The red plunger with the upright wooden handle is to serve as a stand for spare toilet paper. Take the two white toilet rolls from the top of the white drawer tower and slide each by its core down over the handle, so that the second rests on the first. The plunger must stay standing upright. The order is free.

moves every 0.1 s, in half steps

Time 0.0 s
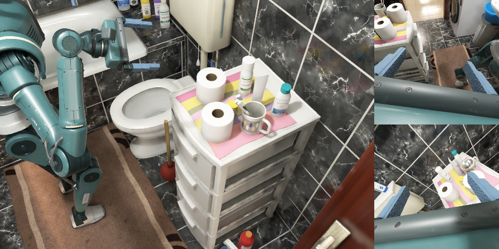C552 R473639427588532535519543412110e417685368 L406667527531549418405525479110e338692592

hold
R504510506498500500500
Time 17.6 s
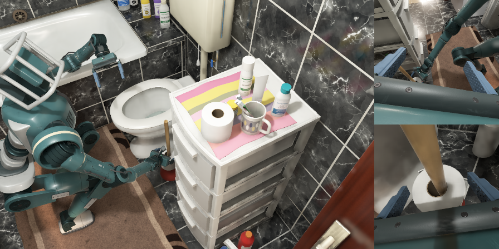C552 R466909518539559571587501451110e415827434 L406772527531549418405525479110e338797592

R488450474 L500500500
R494432478e441532435
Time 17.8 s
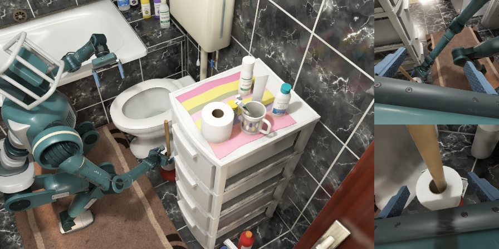C552 R464903516539559571588500452110e410830426 L406772527531549418405525479110e338797592

R500412488e445524451
R504398494500502498500e463514461
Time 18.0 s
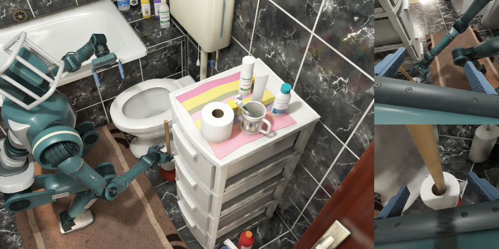C552 R464893515539559571588500452110e404833420 L406772527531549418405525479110e338797592

R504392498e482506468
R504390500
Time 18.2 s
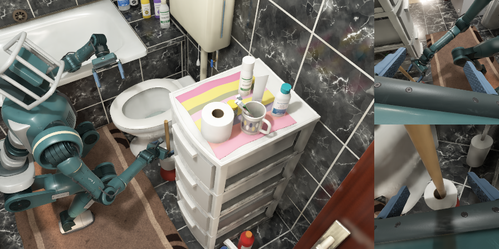C552 R465882515540559570587499451110e401834416 L406772527531549418405525479110e338797592

R502388502
R502390500
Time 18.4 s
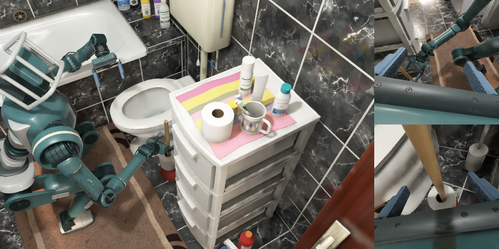C552 R465870515539559570587500451110e401833414 L406772527531549418405525479110e338797592

R500390502
R502390502
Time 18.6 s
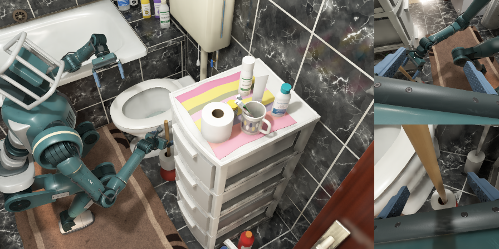C552 R465861515539559571587500451110e403833413 L406772527531549418405525479110e338797592

R500390500502502500500
R498390496502506500500
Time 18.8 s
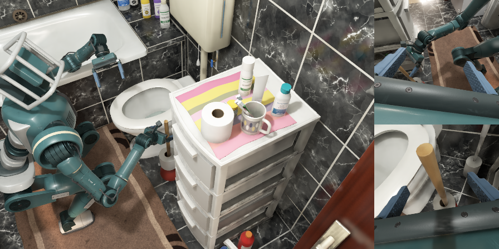C552 R464846515540558570587500451110e405832413 L406772527531549418405525479110e338797592

R494392494502510500500
R492392494502512498500
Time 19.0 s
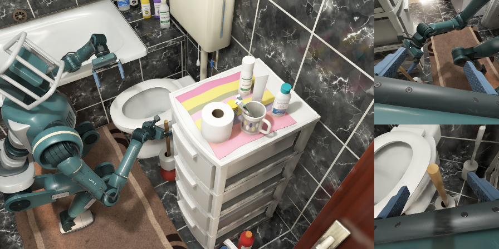C552 R464835514543558569585500447110e406831414 L406772527531549418405525479110e338797592

R492390492502514498500
R496390490500514498500
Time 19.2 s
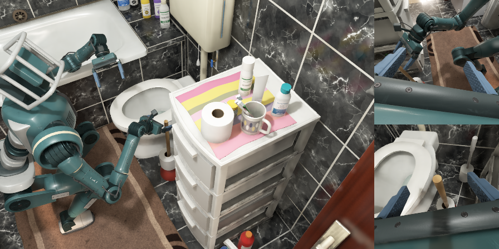C552 R463823513547557567582500443110e408830417 L406772527531549418405525479110e338797592

R500390490502514498500
R502390490502514500500
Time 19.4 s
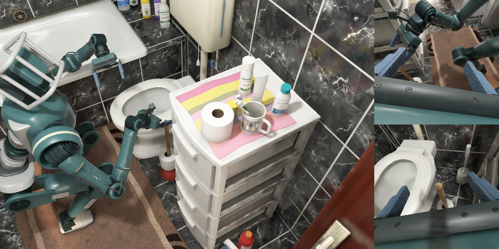C552 R463812512551556565579499439110e412829421 L406772527531549418405525479110e338797592

R504390490502514500500
R506390490502514498500e569448537
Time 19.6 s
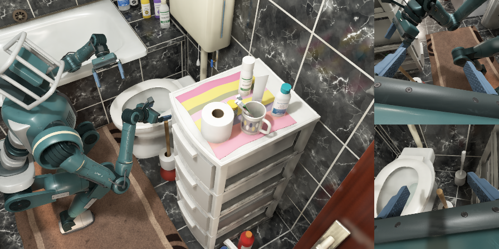C552 R463800511554556563576500435110e417825426 L406772527531549418405525479110e338797592

R506390490500514498500e588424517
R506390490500512498500e594404507
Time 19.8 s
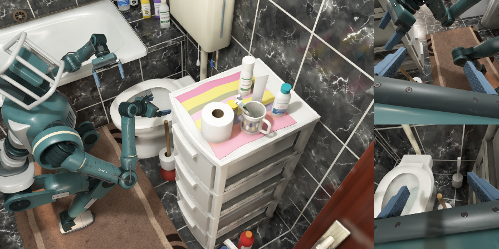C552 R464788509558555560572499431110e426818429 L406772527531549418405525479110e338797592

R506390490502512498500e588392503
R506392490502514498500e578386501
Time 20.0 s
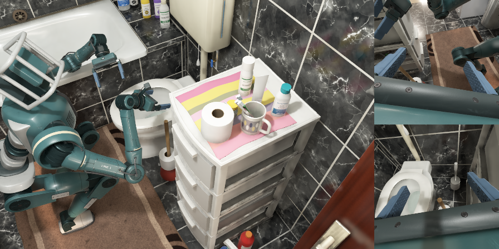C552 R464777508561554557569499427110e436807429 L406772527531549418405525479110e338797592

R506390490502514498500e566378503
R504388490500512498500e554374501
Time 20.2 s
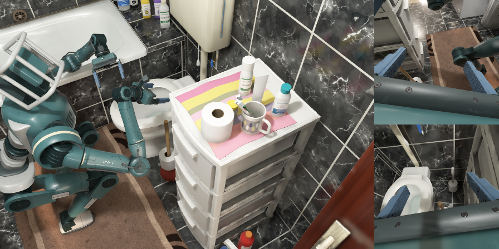C552 R465765507565554554565499424110e443794429 L406772527531549418405525479110e338797592

R504390488500512498500e542370497
R504390488502512498500e530368492
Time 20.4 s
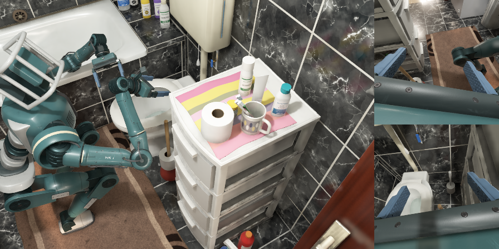C552 R465754506568553551561499421110e448780429 L406772527531549418405525479110e338797592

R506390488502514498500e518370492
R506388488502514498500e506370490
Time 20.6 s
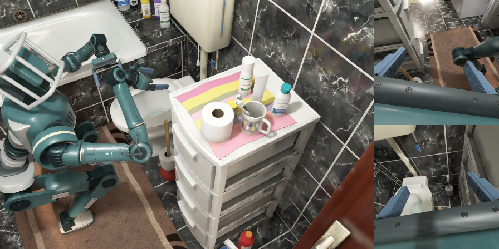C552 R466745505570553549558499418110e450766428 L406772527531549418405525479110e338797592

R504390488502512498500e494374490
R508392480502514498500e486382476
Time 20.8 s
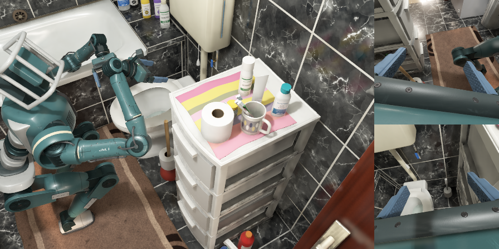C552 R467730503573552545553499415110e450753427 L406772527531549418405525479110e338797592

R514394472502516498500e476386470
R519402456502516498500e469400458
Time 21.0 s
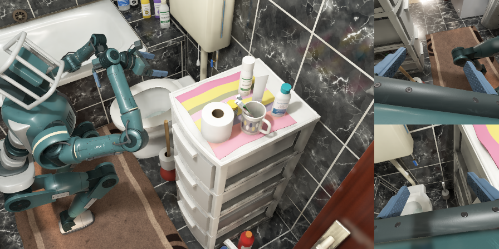C552 R468719500576551540547500412110e447741424 L406772527531549418405525479110e338797592

R527412438500516498500e467418446
R535430422500516500500e471446444
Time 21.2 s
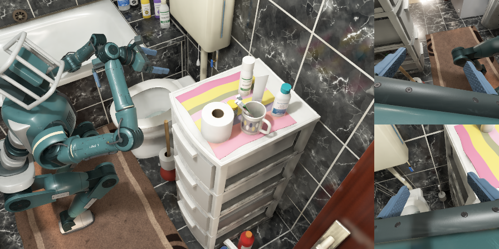C552 R471713494578551537543500410110e444732419 L406772527531549418405525479110e338797592

R539450411500516500500e475466438
R545470401500516502500e479486432
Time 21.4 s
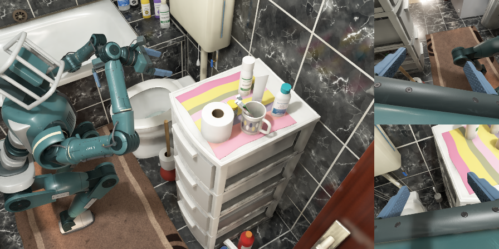C552 R475707485579551532538500407110e441728412 L406772527531549418405525479110e338797592

R547482397500514502500
R547492399500512502500
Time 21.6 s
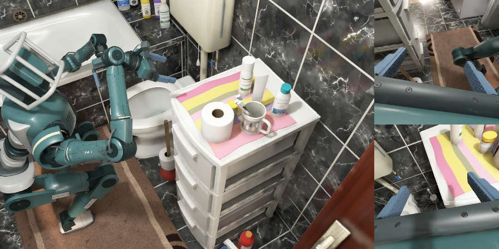C552 R481705472581552527532500405110e439728405 L406772527531549418405525479110e338797592

R547496397498514502500
R547496397498514502500
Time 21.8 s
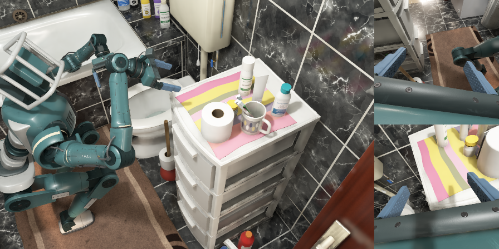C552 R484704463581553524528500404110e438730400 L406772527531549418405525479110e338797592

R547496397498514502500
R547496397500514500500
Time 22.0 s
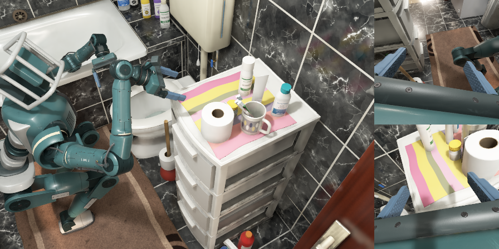C552 R491704450582554519522500403110e437732395 L406772527531549418405525479110e338797592

R545496397500512500500
R545498401500512502500
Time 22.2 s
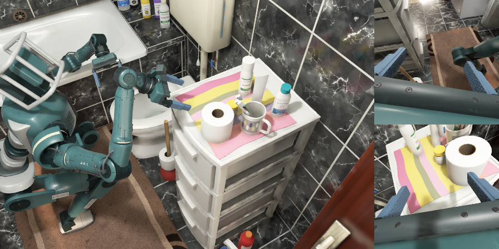C552 R495704439583554516518500402110e436734390 L406772527531549418405525479110e338797592

R541496407498512502500
R533496426498510502500
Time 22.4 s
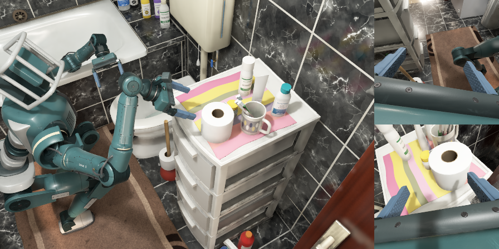C552 R499703430583555512514500401110e435735387 L406772527531549418405525479110e338797592

R523498448500508500500
R512500472
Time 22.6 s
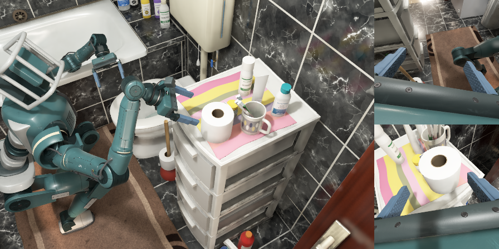C552 R501703425583555510512500401110e434736386 L406772527531549418405525479110e338797592

hold
hold
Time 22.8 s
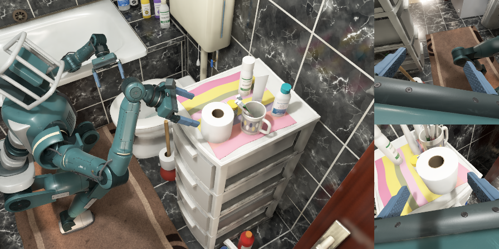C552 R502703424583555510512500401110e434736385 L406772527531549418405525479110e338797592

R500500502
hold
hold
R500500502
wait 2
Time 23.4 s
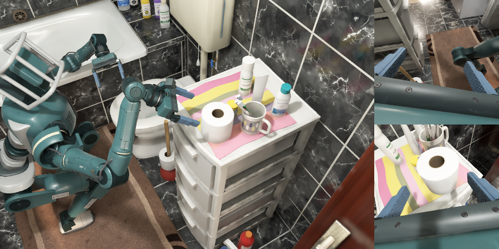C552 R502703425583555510512500401110e434736386 L406772527531549418405525479110e338797592

hold
R512510502
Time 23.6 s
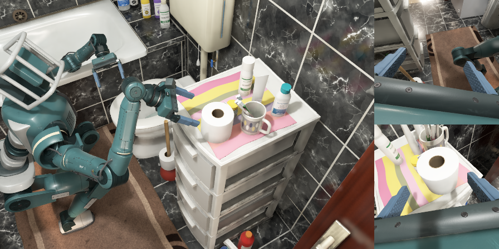C552 R502703425583555510512500401110e434736386 L406772527531549418405525479110e338797592

R526522502500500502500
R540536499
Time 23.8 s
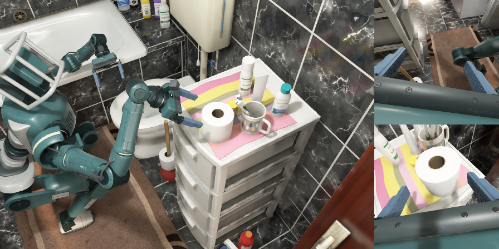C552 R505706425583555510512500401110e434737386 L406772527531549418405525479110e338797592

R544540499
R546538499
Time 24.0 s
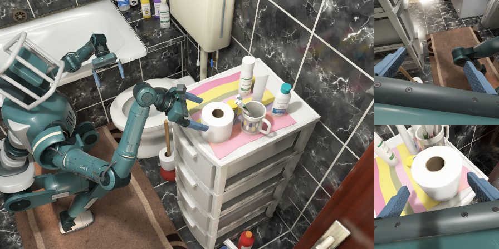C552 R509710425583555510512500401110e435739385 L406772527531549418405525479110e338797592

R542528501
R536520503
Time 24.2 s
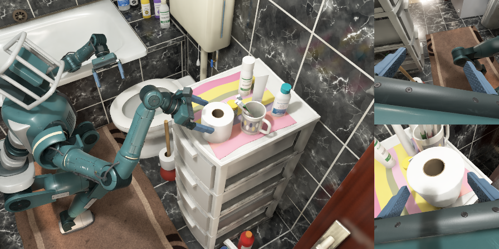C552 R514713425583555510512500401110e436740386 L406772527531549418405525479110e338797592

R532514504
R530510504
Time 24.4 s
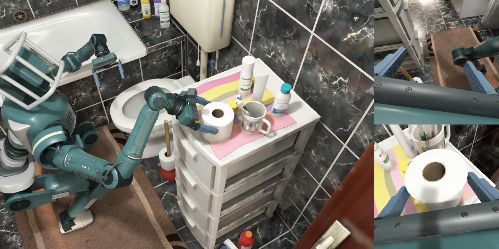C552 R518715425583555510512500401110e436741387 L406772527531549418405525479110e338797592

R532508504500500502500e502492510
R530506506e504492514
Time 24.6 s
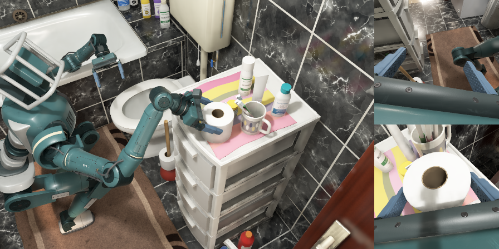C552 R520715426582556510512500401110e437740388 L406772527531549418405525479110e338797592

R524504504e504496512
R516504502
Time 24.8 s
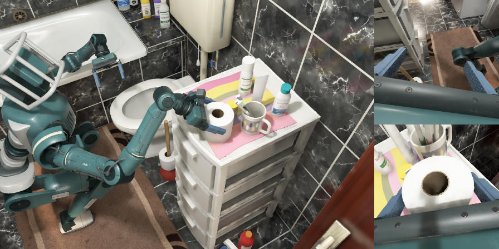C552 R523716426582556510512500401110e438739390 L406772527531549418405525479110e338797592

hold
hold
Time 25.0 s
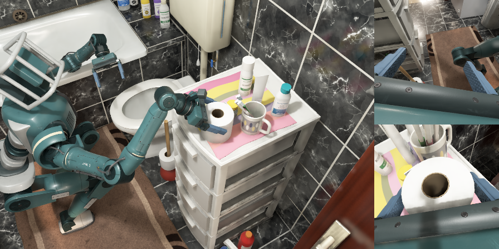C552 R524716426582556510512500401110e438739390 L406772527531549418405525479110e338797592

R498500500500500498490
hold
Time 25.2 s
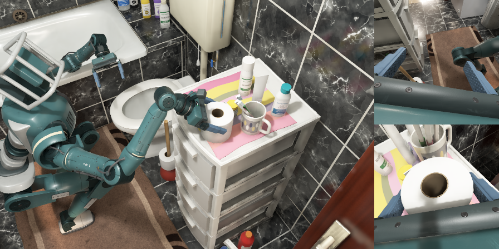C552 R524716426583555510512500401106e438739390 L406772527531549418405525479110e338797592

R500500500
hold
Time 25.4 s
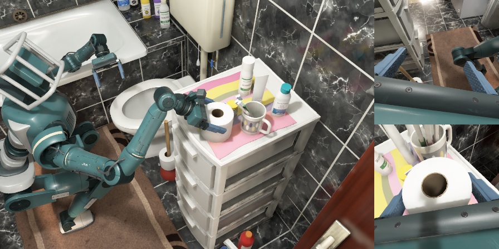C552 R524716426583555510512500401102e438740390 L406772527531549418405525479110e338797592

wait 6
R500500498
hold
hold
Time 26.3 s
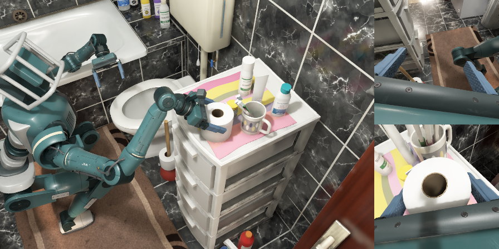C552 R524716426583555510512500401101e438740390 L406772527531549418405525479110e338797592

R500490500
R498478498
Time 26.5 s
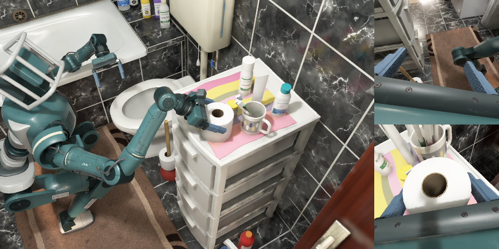C552 R524716426583555510512500401101e438739390 L406772527531549418405525479110e338797592

R492466496
R488462494
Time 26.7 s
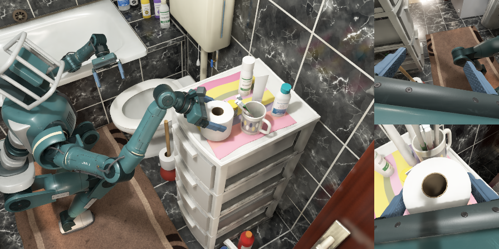C552 R523712425583556510512500401101e438737391 L406772527531549418405525479110e338797592

R488466494
R490476494
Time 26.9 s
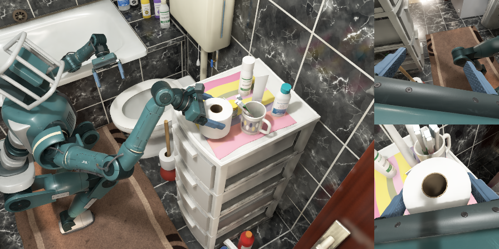C552 R522708425583555510512500401101e437735392 L406772527531549418405525479110e338797592

R494488496
hold
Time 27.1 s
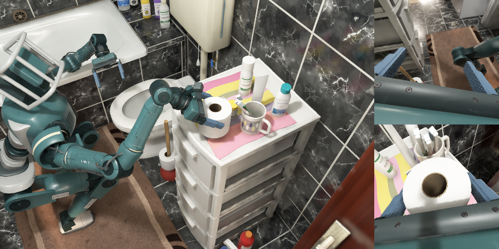C552 R521707424583556510512500401101e437734392 L406772527531549418405525479110e338797592

hold
hold
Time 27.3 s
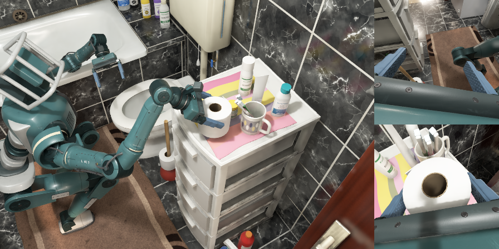C552 R521707424583555510512500401101e437734392 L406772527531549418405525479110e338797592

R486496512500498500500
R470494526500494500500
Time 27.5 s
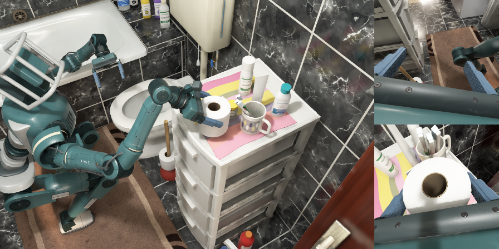C552 R520707425582556510512500401101e437734392 L406772527531549418405525479110e338797592

R453490549502490500500
R443490567502488500500
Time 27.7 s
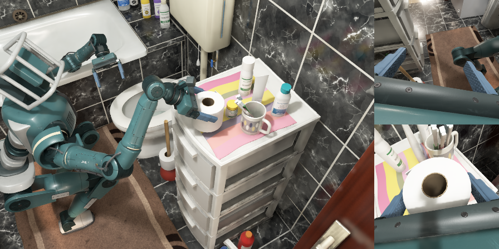C552 R514706432582555514517501401101e437734392 L406772527531549418405525479110e338797592

R441492585500486500500
R445496595500484500500
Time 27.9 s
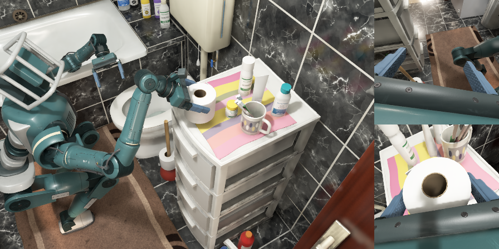C552 R509705438582555517520501402101e437734393 L406772527531549418405525479110e338797592

R447498599500484500500
R445496599500484500500
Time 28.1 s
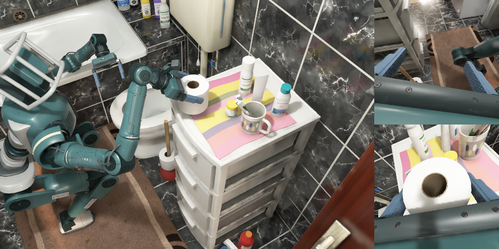C552 R504705449581555522526501403101e438733396 L406772527531549418405525479110e338797592

R445498599500484500500
R447498599500484500500
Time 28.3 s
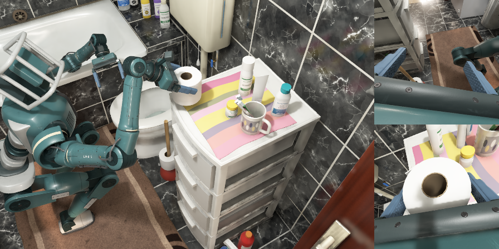C552 R497704462579555528533500406101e439732400 L406772527531549418405525479110e338797592

R447500599500484500500
R445502599500484500500e505480544
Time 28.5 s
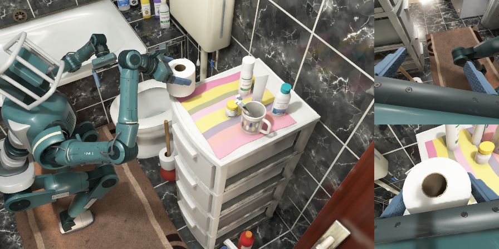C552 R491704472577555532538500408101e440730405 L406772527531549418405525479110e338797592

R447504599500484500500
R447504599500484500500
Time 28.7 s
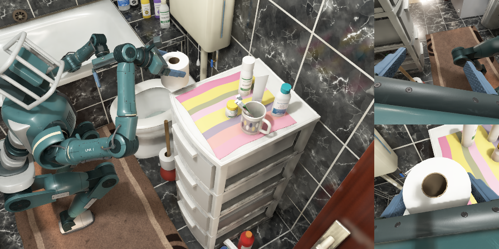C552 R486705483575555536543500410101e441728410 L406772527531549418405525479110e338797592

R447506599500484500500
R447508599502484500500
